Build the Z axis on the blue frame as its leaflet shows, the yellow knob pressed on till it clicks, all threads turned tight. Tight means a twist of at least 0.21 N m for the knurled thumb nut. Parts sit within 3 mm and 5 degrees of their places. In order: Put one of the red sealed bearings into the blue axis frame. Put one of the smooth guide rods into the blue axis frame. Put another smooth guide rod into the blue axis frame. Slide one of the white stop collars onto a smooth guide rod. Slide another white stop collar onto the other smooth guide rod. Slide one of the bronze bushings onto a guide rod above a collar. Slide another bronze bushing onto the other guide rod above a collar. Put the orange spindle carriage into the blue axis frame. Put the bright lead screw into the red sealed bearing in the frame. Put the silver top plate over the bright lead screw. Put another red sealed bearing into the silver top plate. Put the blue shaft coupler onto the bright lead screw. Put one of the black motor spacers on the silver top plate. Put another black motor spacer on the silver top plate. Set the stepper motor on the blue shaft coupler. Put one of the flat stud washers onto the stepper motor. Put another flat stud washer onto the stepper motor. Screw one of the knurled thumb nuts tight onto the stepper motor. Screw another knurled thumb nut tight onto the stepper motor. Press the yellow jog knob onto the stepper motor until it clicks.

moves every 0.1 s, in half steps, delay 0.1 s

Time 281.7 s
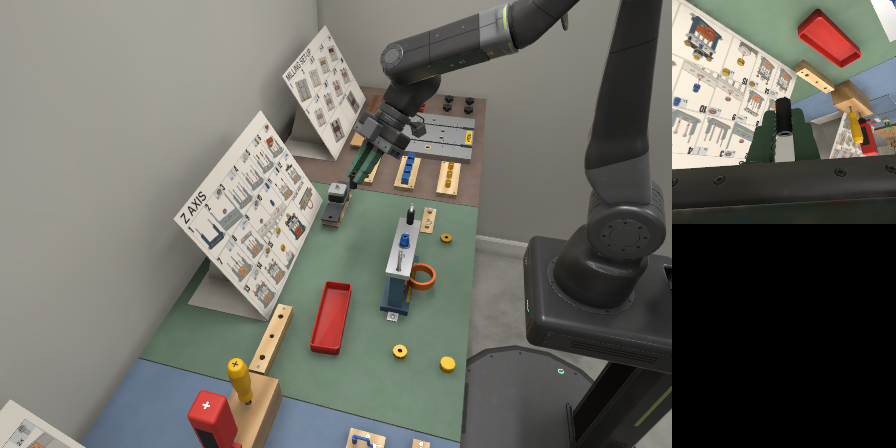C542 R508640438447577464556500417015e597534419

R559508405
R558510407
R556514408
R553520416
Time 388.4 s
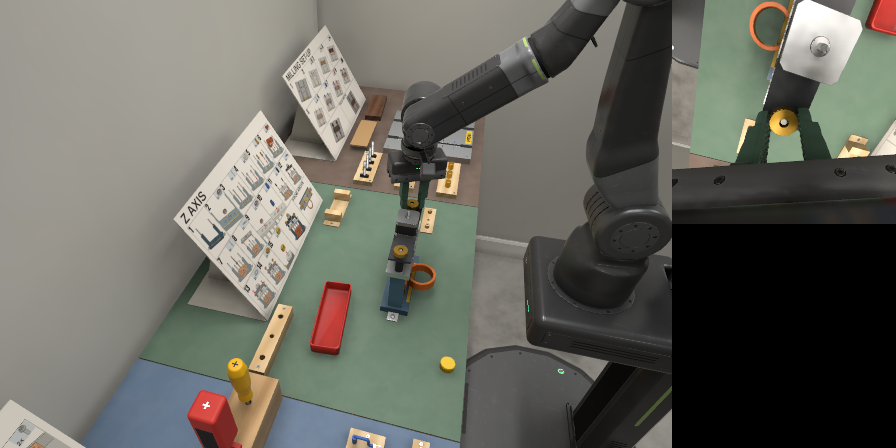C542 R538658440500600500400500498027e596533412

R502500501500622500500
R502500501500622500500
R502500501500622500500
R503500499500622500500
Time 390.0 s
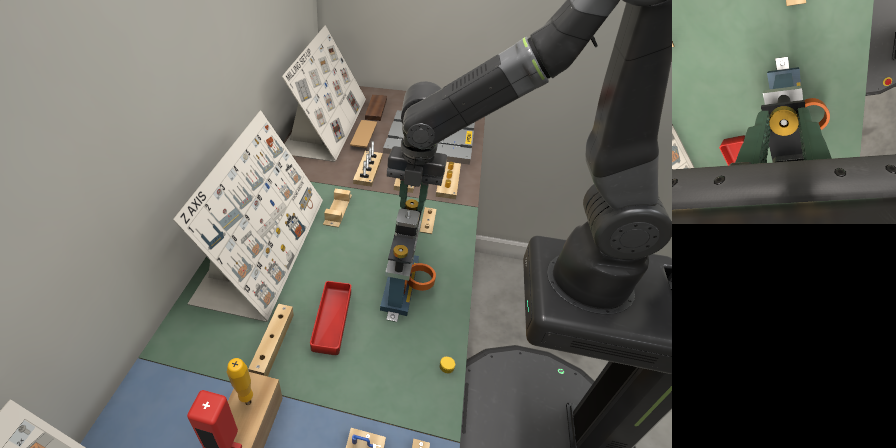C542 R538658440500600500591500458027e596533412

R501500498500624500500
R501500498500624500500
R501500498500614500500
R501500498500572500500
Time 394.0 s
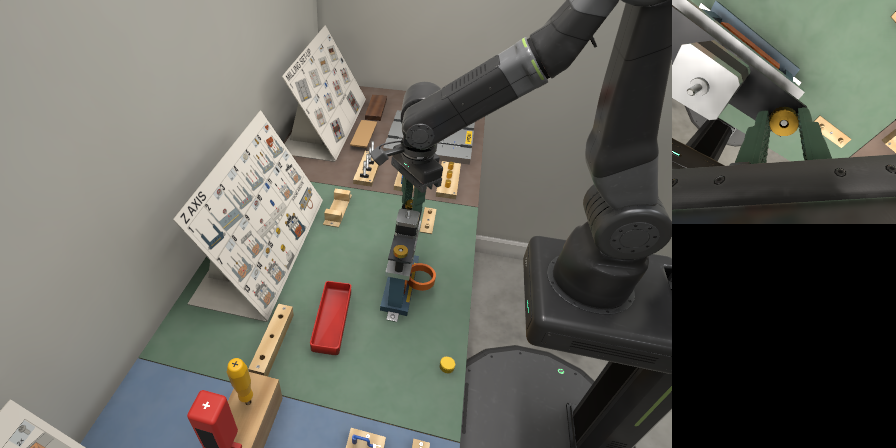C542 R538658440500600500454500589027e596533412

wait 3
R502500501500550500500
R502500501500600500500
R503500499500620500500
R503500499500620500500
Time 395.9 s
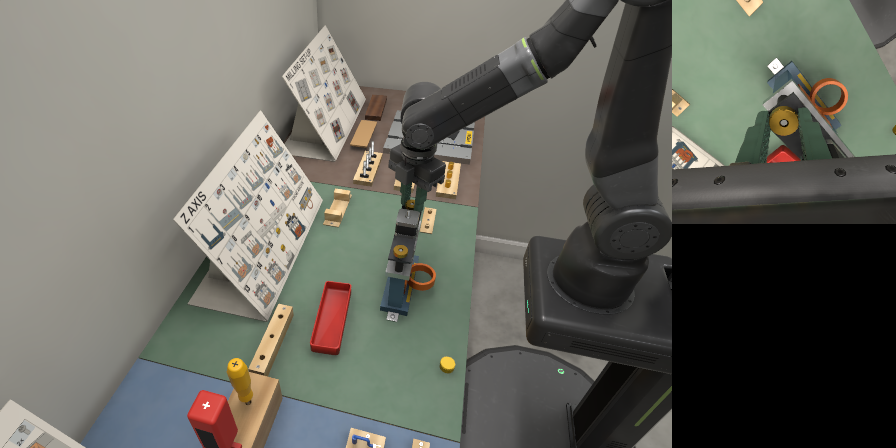C542 R538658440500600500555500417027e596533412

R501500498502574501500
R503500499502528501500
R503500499500508500500
hold
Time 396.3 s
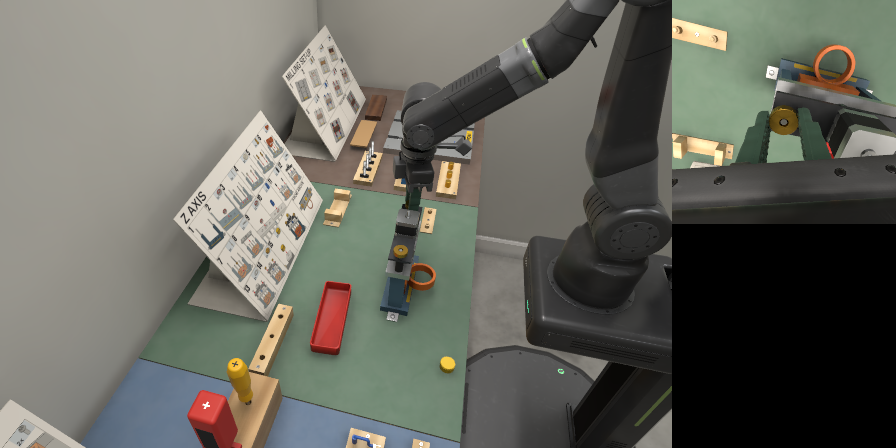C542 R538658440500600501504501400027e596533411

R503500499500502500510
R503500499500502500508
hold
hold
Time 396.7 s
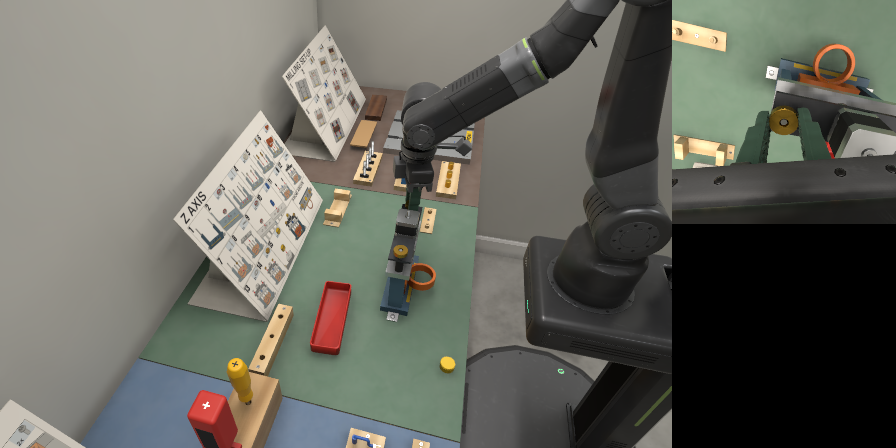C542 R538658440500600500503500400032e596533411

hold
R500498500
hold
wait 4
R503468499500496500509
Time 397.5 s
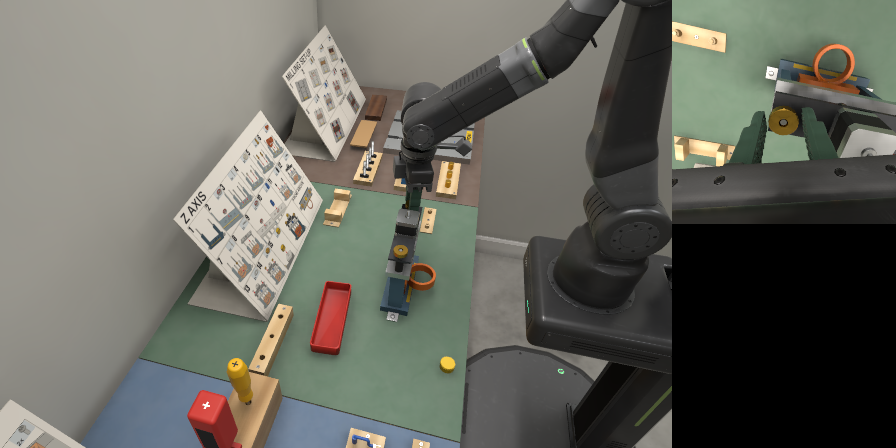C542 R538658440500600500502500400035e596533411

R502434494500492500500
R507412477500488500500
R510414454500482500500
R516438426500476500500
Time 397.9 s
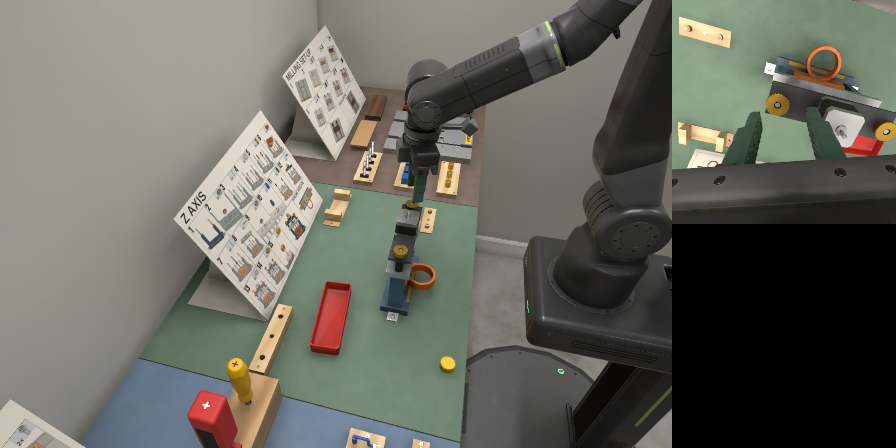C542 R538645437500600500509500400044e605531409

R519470404498474499500
R521504394498470499500
R521526392500468500500
R521544394500468500500
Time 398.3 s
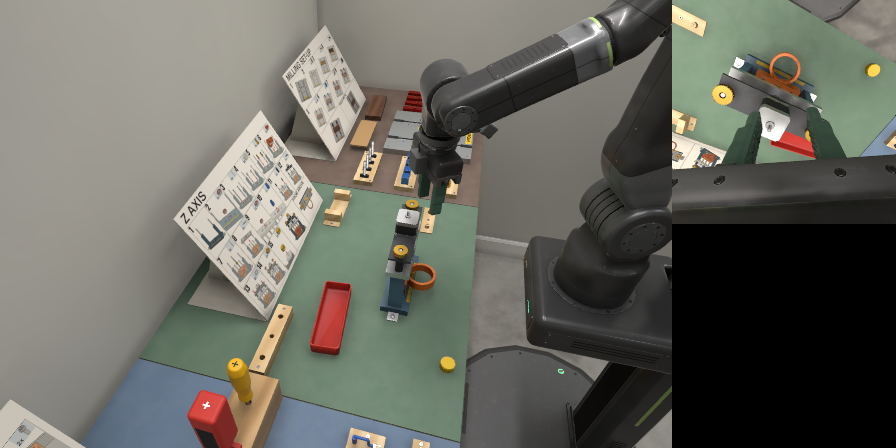C542 R542640417500600501529501404044e617529405

R519554397498468499500
R517564403498466499500
R516570409497466501500
R517576414498468499500
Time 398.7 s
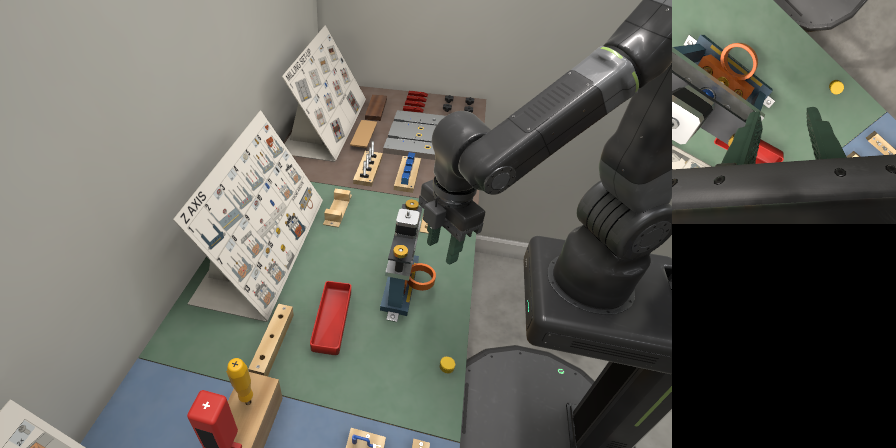C542 R546652395500600501552501414044e614529401

R517580418498468499500
R515588422498468499500
R514592430497470501500
R512598440497474501500
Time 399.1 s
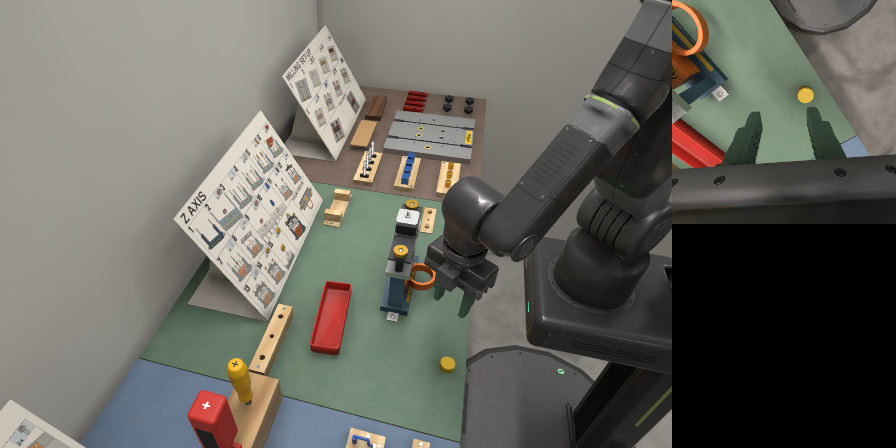C542 R549669378500600501570501429044e601533390

R511598453498478499500
R506586470498482499500
R504566484497488501500
R504536495497494501500
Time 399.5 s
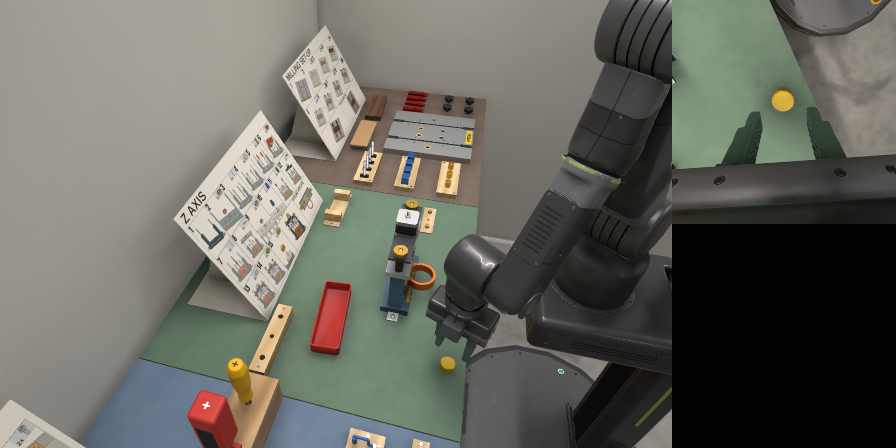C542 R550688369500600501580500440044e585542374

R502512501
hold
R502500501500500500500
R502500501
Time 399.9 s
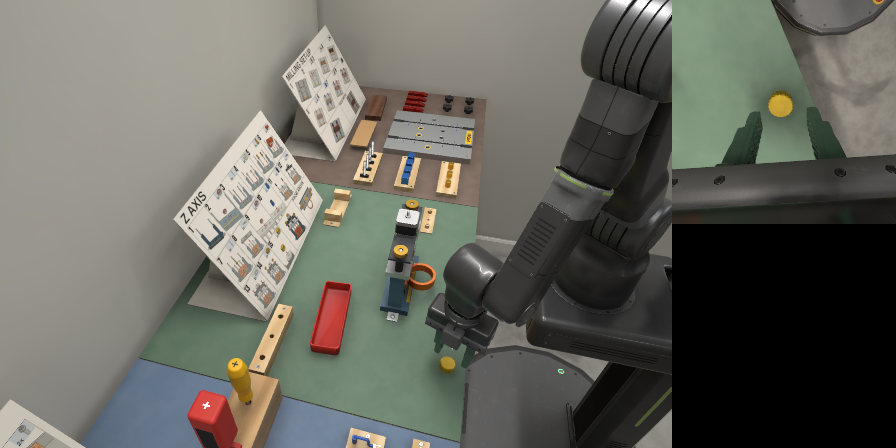C542 R551691369500600500581500441044e581545371

R501502503
R498512504
R498524504
R497534503
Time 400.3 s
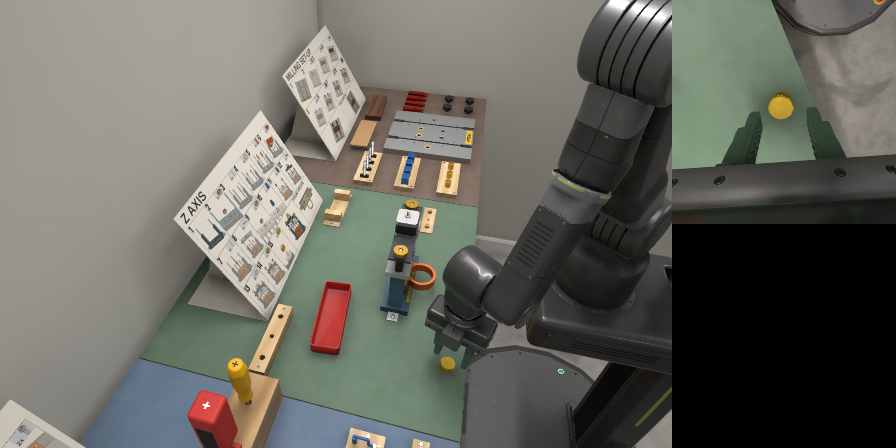C542 R550693369500600500581500441044e580546370

R498540504
R498534504
R501520503
R502508501
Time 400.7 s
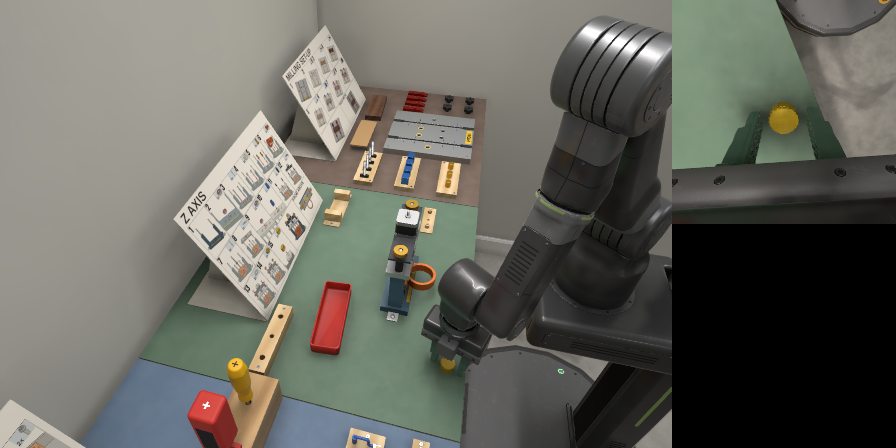C542 R550701369500600500581500441044e573552366

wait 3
R501498503500500500460
R501498503500500500460
R501498503500500500460
hold
hold
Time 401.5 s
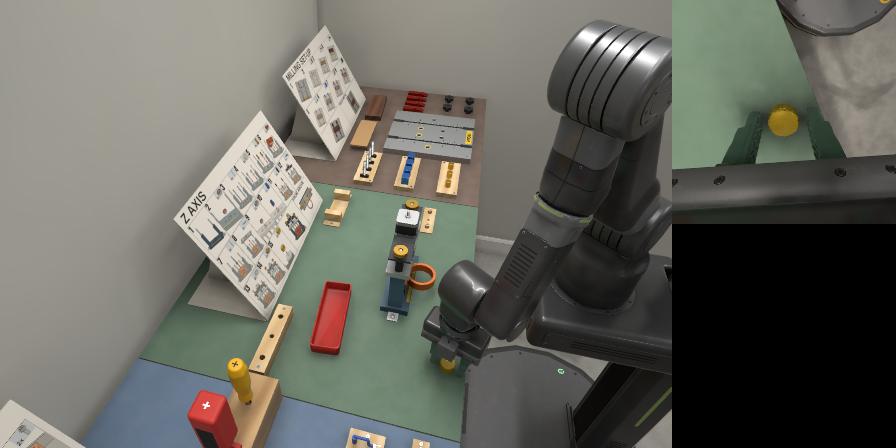C542 R550701369500600500581500441044e572553365

R502500501500500500471
hold
hold
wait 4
R499474502
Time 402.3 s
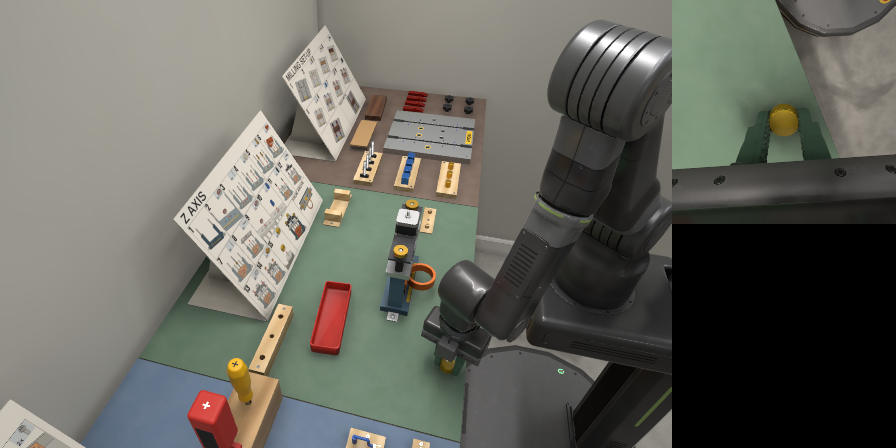C542 R550701369500600500581500441027e572553365

R500446506
R498420516
R493406527
R488402540
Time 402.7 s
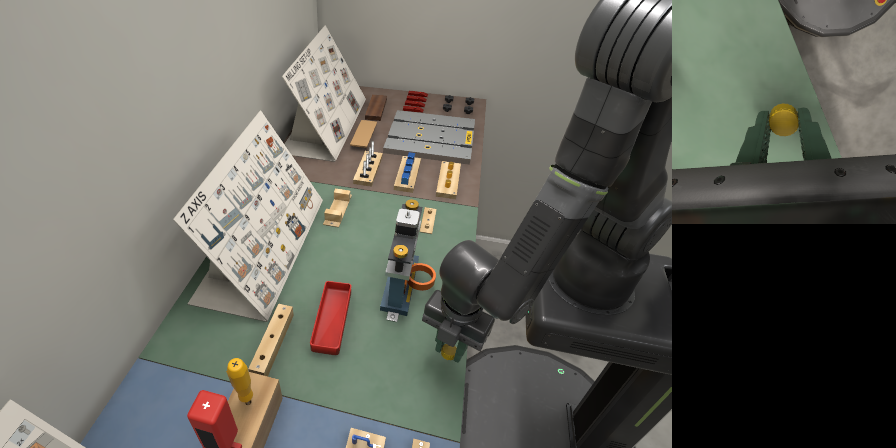C542 R549689371500600500581500441027e580545372

R486406550
R482412560
R479416565
R477420571
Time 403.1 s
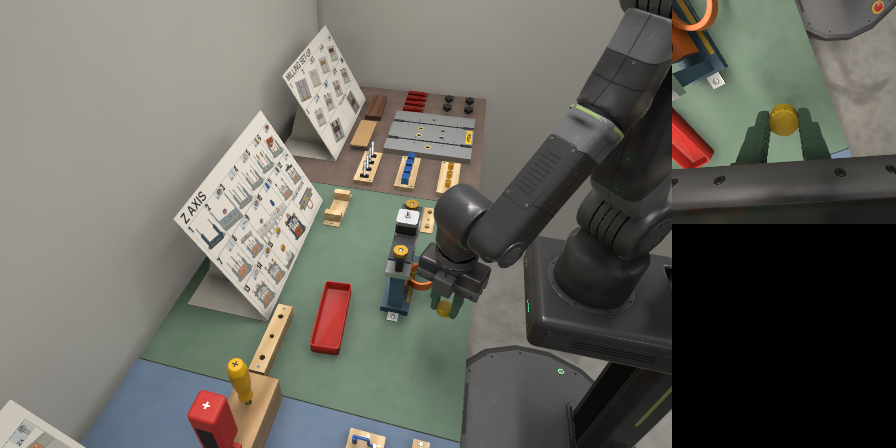C542 R546669382500600500581500441027e596535388

R477422575
R476426579
R475432581
R472438584
